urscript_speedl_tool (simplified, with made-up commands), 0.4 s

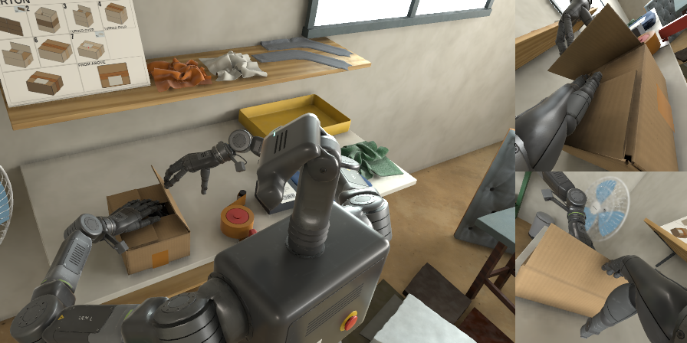R -132 851 1028, -33 94 -9, -90 -35 -26, 96, tips 15 -12 123, 21 107 124, 4 106 126, -13 107 121, -28 104 102. L -255 952 916, 19 92 33, -48 38 -79, 29, tips 56 -104 74, 27 -143 97, 4 -153 102, -18 -145 97, -40 -123 84. Base. Camera 1805, 6 60 80, 99 -10 0

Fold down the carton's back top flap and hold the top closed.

right: speedl(in_tool([-0.001, -0.005, -0.040, -0.02, -0.02, 0.06]), a=5)
right: rq_move(0)
right: set_thumb([0.000, 0.000, 0.000])
right: set_index([0.000, -0.003, 0.002])
right: set_middle([0.000, 0.000, 0.000])
right: set_ring([0.000, 0.000, 0.000])
right: set_little([0.000, 0.000, 0.000])
left: speedl(in_tool([-0.001, 0.003, 0.001, -0.01, 0.01, 0.00]), a=5)
left: rq_move(177)
left: set_thumb([-0.002, 0.001, 0.002])
left: set_index([0.000, 0.000, 0.000])
left: set_middle([0.000, 0.000, 0.000])
left: set_ring([0.000, 0.000, 0.000])
left: set_little([0.000, 0.006, 0.007])
set_base([0.000, 0.000, 0.000])
